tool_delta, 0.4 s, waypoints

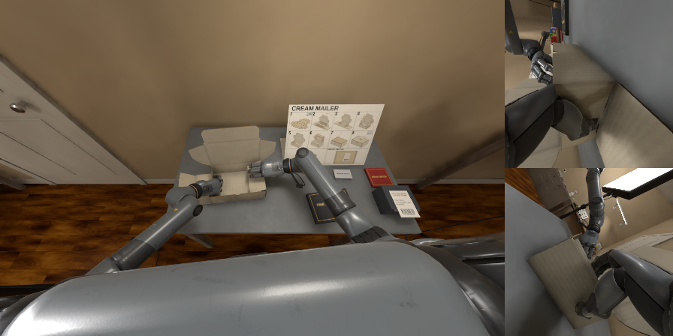R 29 683 396, -50 79 34, -86 -42 -29, 58, tips 16 11 123, 27 85 125, 6 87 125, -16 83 121. L -181 721 368, -11 69 72, -99 -3 -11, 0, tips 17 -37 123, 24 -51 125, 6 -50 123, -13 -48 120. Base. Head -6 58. Camera 1524, 0 85 53, 100 0 0

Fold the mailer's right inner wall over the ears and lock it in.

R503492510522500497489t500507500i500493500m500494500r500494500 L507502504501498500501t503473488i499516492m500505497r500504498 B500500500
